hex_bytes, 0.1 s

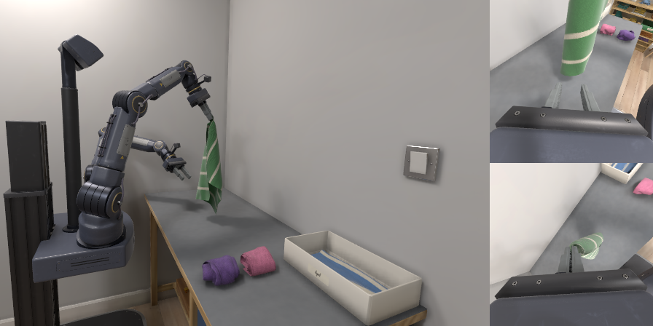R -156 -18 1271, 51 85 14, -30 33 -90, 2. L -290 284 1394, 68 58 -45, -55 0 -83, 37. Base. Camera 1231, 1 14 99, 100 -4 0

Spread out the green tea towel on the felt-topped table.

80780E7FE8247D787AFFF800800800800800800AA5800800800
